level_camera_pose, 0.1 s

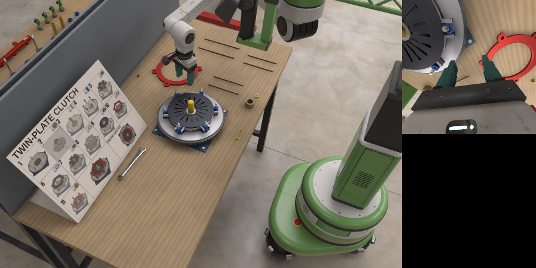R -65 1144 1202, -1 100 -1, -70 0 72, 58. Base. Camera 1250, 0 79 62, 100 0 0
R484786551499600499430500572058 B500500500

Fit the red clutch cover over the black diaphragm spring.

R486793563499600500437499578058
